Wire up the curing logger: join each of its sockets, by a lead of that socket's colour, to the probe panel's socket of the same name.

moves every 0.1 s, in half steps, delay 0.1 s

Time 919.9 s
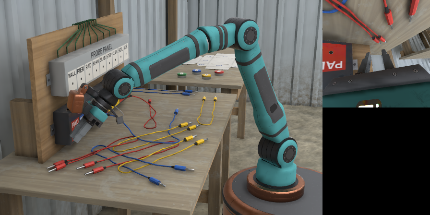C517 R422641606438572469545500411031

R441572482
R459564487
R473554491
R484540495
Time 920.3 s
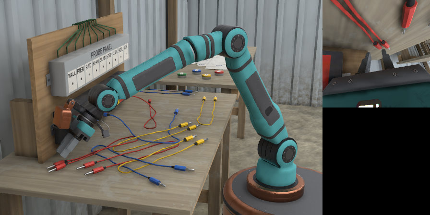C517 R411655602441572464552500415031

R489534498
R496524500
R496526500
R496526500
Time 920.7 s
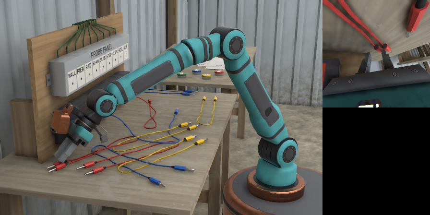C517 R411656602440571464552501414030

hold
hold
hold
R496526500499498497500
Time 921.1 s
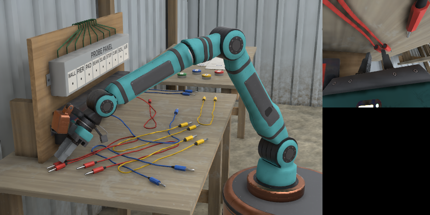C517 R411656602439571464551501414030

hold
hold
R496522500
R496516500
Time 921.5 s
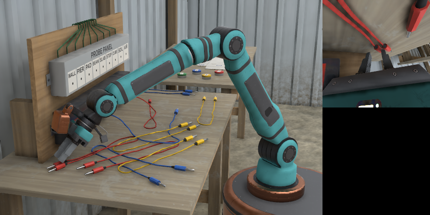C517 R411656602439571465551501414029

R496508500
R496500500499498497500
R496504500
R497512501
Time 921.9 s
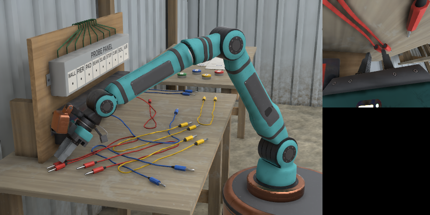C517 R410656602439571465551500414031

R499518502
R499524502
hold
R499526502
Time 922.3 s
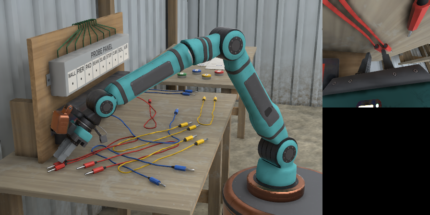C517 R410656602439571465550501414031

hold
hold
hold
hold
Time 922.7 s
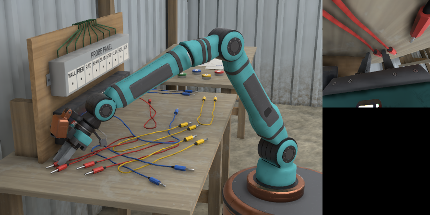C517 R410660602440572466551501414031

R501498503497498498476
hold
hold
hold
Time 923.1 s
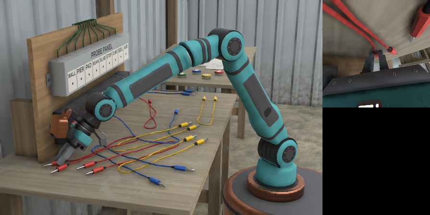C517 R410660602440572466550501414015

R502496504
R503480502497500501500
R510460499498506499500
R525444494498518499500
R543444485501530498500
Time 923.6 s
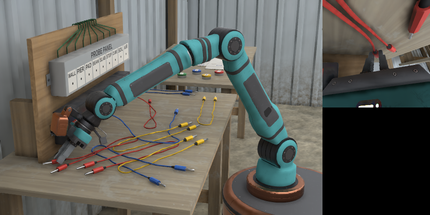C517 R411655602439572467547500412015

R565462485501542498500
R578480495501550498500
R589482531500556500500
R594476569499558502500
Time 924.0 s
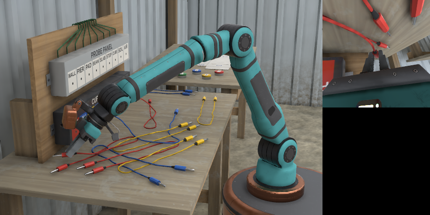C517 R423651600433573485521500402015

R591468601500556502500
R582464617502552502500
R557470620502546502500
R530476611502542502500
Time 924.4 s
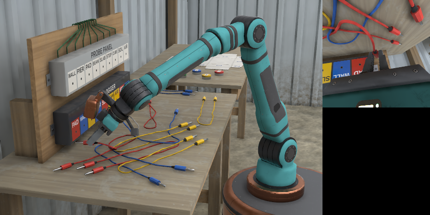C517 R437646616430572505493499400015

R499488585500530500500
R478496552500520500500
R477500525
R486498510
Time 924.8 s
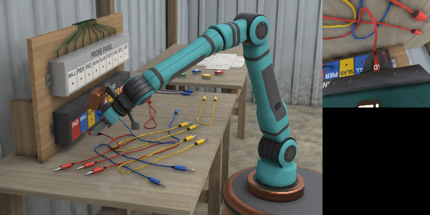C517 R436644630432571517475499403015

hold
hold
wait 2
R499498502
R493496504502498499500
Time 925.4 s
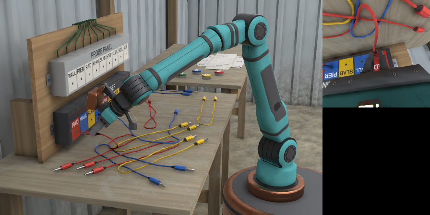C517 R435644630432571517475500403015

R489496505
R487496505500498500500
R489496505
R489496507
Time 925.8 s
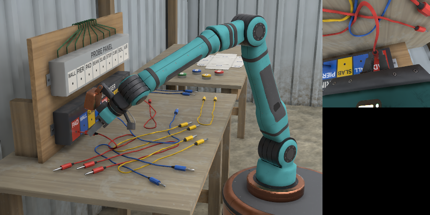C517 R433644631432571517476500403015

R489496507
R489496507
R489496505
R489496505500500500500
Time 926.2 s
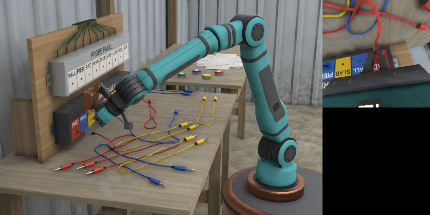C517 R431644632432571517476500403015

R489496505
R489496505
R489496505
R487496505
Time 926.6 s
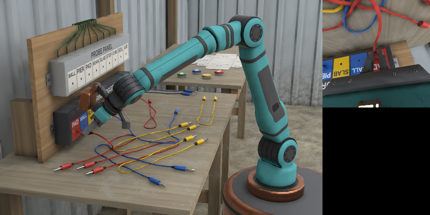C517 R429644632432572517476500403015

R487498505
R485498506
R485498506
R481498507
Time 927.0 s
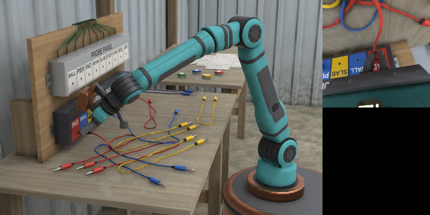C517 R427644632433572517476500403015

R481500507
R481500507
R481500507
R481500507
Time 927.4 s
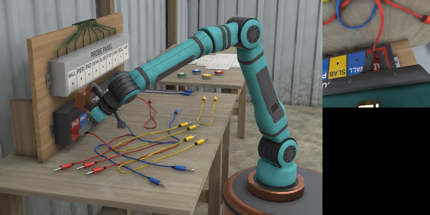C517 R425644633432572517476500403015

hold
R500498502500500502500
hold
hold
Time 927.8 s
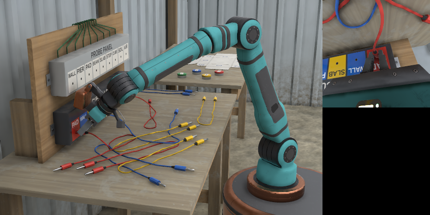C517 R425644633433572517475500403015

hold
R499498504
hold
R499498504500498502500
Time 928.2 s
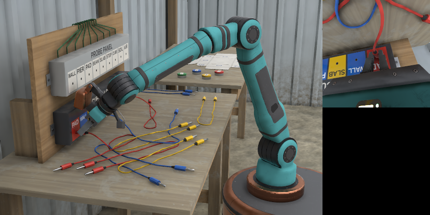C517 R425644633433572517475500403015

R503498503
hold
R505498503
hold
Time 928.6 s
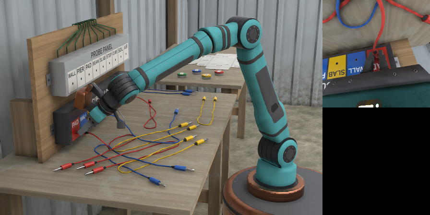C517 R425645633432571517476500403015

hold
R502496501
hold
hold
hold
R502496501500500500529
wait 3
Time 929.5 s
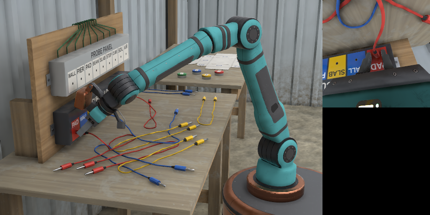C517 R425644633432571517476501403044

R504494501498498500500
R516480496498490500500
R534462486500478500500
R556448467500454500500
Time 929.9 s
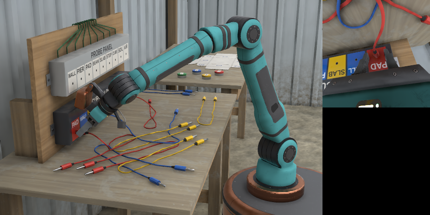C517 R426643632432571514479500402044

R572446448500434500500
R571458439498424500500
R564472440498426500500
R555486444498430500500
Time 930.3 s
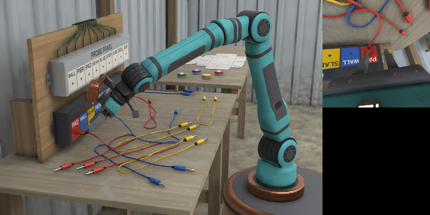C517 R436636625431572492511501401044

R551490446500434500500
R549492449500436500500
R549494450498438499500
R549496447498436499500
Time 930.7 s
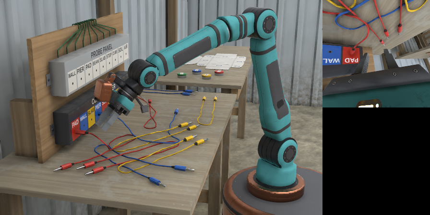C517 R447634614441572463554501416044

R554494445498434499500
R557492441498428499500
R566492433499416499500
R575492423499404498500
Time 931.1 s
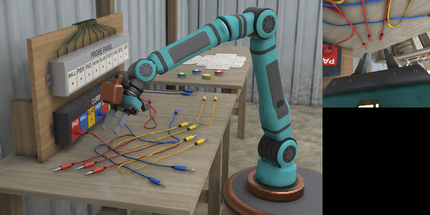C517 R456633604461572443583501444044

R581494416497396499500
R583494416497394499500
R583492419498394498500
R580492423500396498500
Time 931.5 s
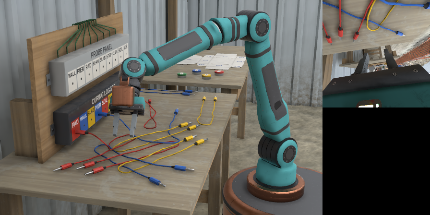C517 R470633590501572431600501502044

R572494431500404498500
R558496445499416498500
R542496464499436497500
R527496478499456497500
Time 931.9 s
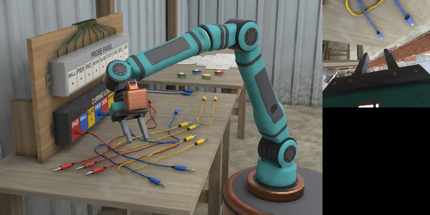C517 R481632578537572442583501555044

R513496492500474497500
hold
hold
hold
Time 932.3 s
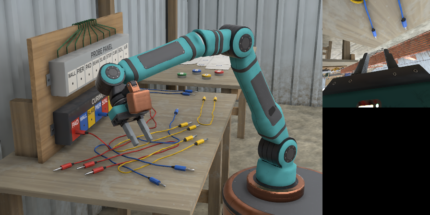C517 R483632576547572448574500567044

hold
R504500501500500500488
R511520494
R521544484
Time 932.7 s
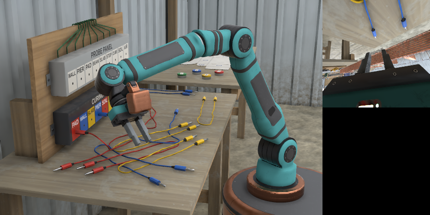C517 R484633576547572448574500567032

R530578470
R537598463
R535604464
R530592470501500501500
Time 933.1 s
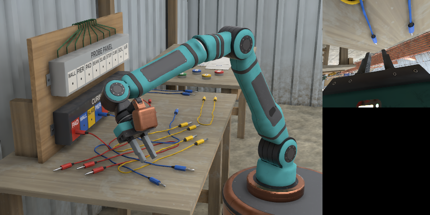C517 R489649570547572449574500568032

R522570482
R515546489
R507522498
R503508500
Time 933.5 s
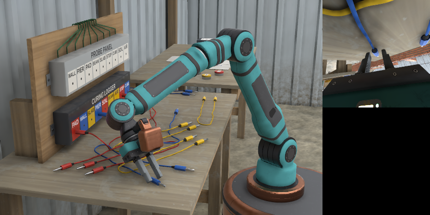C517 R492660567547572449574500568032

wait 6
R500498500
hold
hold
hold
R501498501500500500476
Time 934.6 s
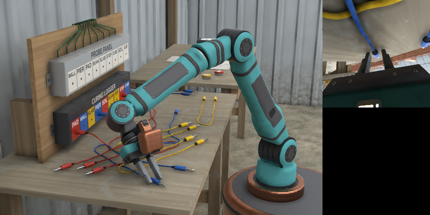C517 R492660567547572449574500568031

hold
hold
hold
R500486506500506500500
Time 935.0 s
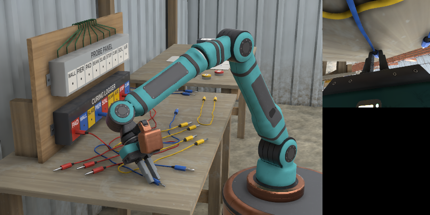C517 R492660567547572449574500568015

R498464511500516500500
R486442533500538500500
R469428563500564500500
R451432596497588500500
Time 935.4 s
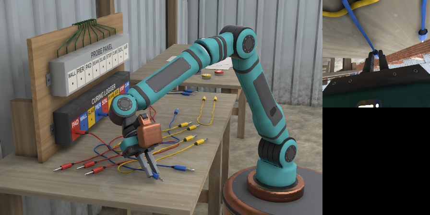C517 R489653571536572441585499552015

R440442618497602501500
R435456631499608502500
R431466637500610502500
R433472633500606502500
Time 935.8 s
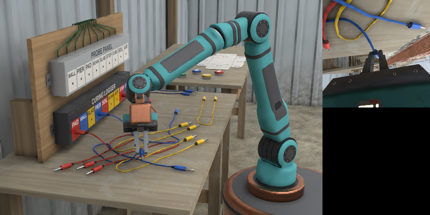C517 R478644593495571430600499491015

R436476624500600502500
R444480611500590502500
R451484594502578504500
R457488581502568503500
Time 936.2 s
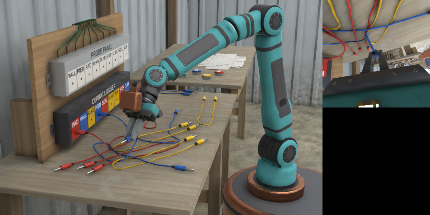C517 R468641611461571441583499444015

R464494568501560502500
R465496562501556501500
R466498559501554501500
R467498557502554501500
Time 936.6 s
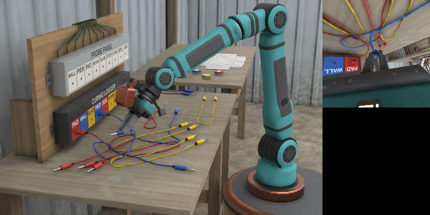C517 R461641624441571462554499416015

R466500557502554501500
R462504559502558501500
R457506564502564501500
R446508569502570501500
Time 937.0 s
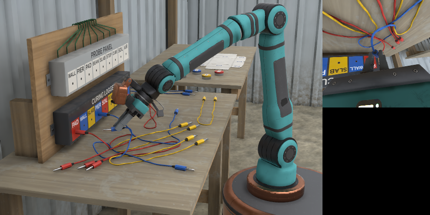C517 R455641633432571481527499404015

R431510573502576500500
R426512566502570500500
R434510550502552500500
R455504529502532502500
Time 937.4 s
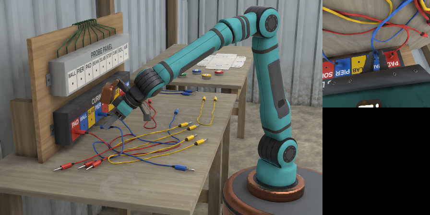C517 R442644646431572513481500402015

R476500515
hold
hold
hold
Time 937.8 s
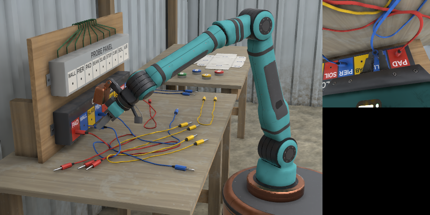C517 R439644647432571518475500403015

hold
R499498502
R495496503500502500500
R491496504
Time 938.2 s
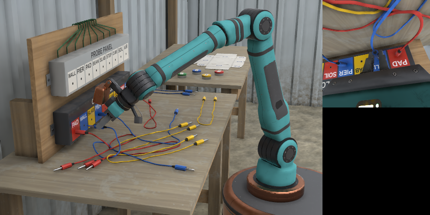C517 R439645648432571518474500403015

R489496505
R489498505
R489498505
R489498505
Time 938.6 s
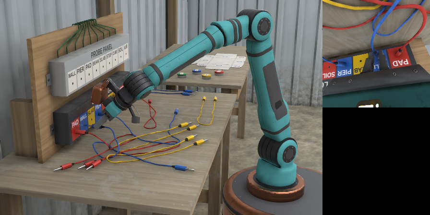C517 R436645648432571519474500403015

R489496505
R489496505
R487496506
R487496506
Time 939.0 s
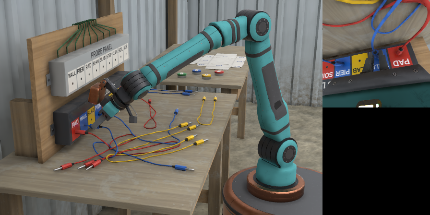C517 R434645649432571519474500404015

R489496505
R489496505
R487498506
R487498506
